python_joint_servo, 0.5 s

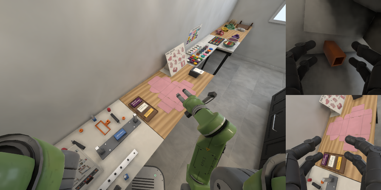R joints 1 -38 53 136 145 110 -88, 454 -199 1249, 87 0 -50, -31 -79 -53, 45, tips 19 -30 147, 18 30 147, -18 30 147, -18 -30 146. L joints 100 43 2 31 121 109 111, -110 665 862, -37 -28 -89, -37 -83 42, 68, tips 19 42 146, 18 -42 147, -18 -42 146, -18 41 146. Torso joints 825. Base. Camera 106 8 1667, 64 4 -77, 7 -100 0
right.servo_j([0.019, -0.659, 0.919, 2.368, 2.534, 1.921, -1.543])
right.gripper.move(0.045)
right.move_thumb(0.019, -0.030, 0.147)
right.move_index(0.018, 0.030, 0.147)
right.move_middle(-0.018, 0.030, 0.147)
right.move_ring(-0.018, -0.030, 0.146)
left.servo_j([1.751, 0.755, 0.026, 0.542, 2.108, 1.897, 1.945])
left.gripper.move(0.068)
left.move_thumb(0.019, 0.042, 0.146)
left.move_index(0.018, -0.042, 0.147)
left.move_middle(-0.018, -0.042, 0.146)
left.move_ring(-0.018, 0.041, 0.146)
torso.move(0.825)
base.move(0.000, 0.000, 0.000)

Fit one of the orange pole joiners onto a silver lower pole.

right.move_index(0.018, 0.031, 0.147)
right.move_middle(-0.018, 0.030, 0.146)
left.servo_j([1.766, 0.821, -0.059, 0.477, 2.159, 1.784, 2.022])
left.move_index(0.018, -0.041, 0.147)
left.move_middle(-0.018, -0.041, 0.146)
